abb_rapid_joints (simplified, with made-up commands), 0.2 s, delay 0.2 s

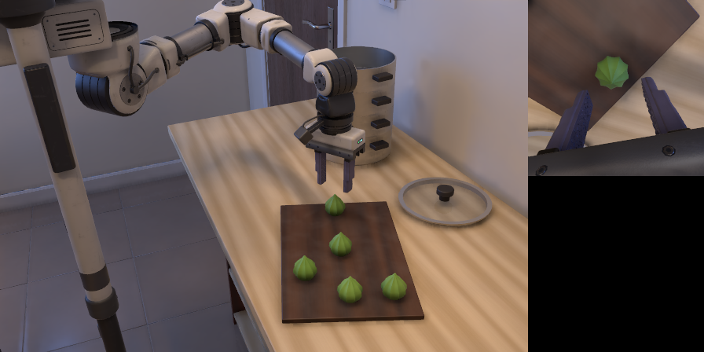R joints -31 97 95 119 86 82 66, 614 -201 83, 0 0 -100, -44 90 0, 52. Torso joints 668. Base. Camera 94 -1033 644, 35 80 -48, 90 -43 -6
MoveAbsJ [-31.2,97.4,94.7,119.3,85.5,82.3,66.4], v10, fine, tool0;
g_MoveTo 52.0;
Set_torso [667.6];
Set_base [0.0,0.0,0.0];

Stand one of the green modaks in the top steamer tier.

MoveAbsJ [-30.6,97.1,95.2,119.2,86.0,81.9,65.8], v20, fine, tool0;
Set_base [-0.2,0.0,0.0];
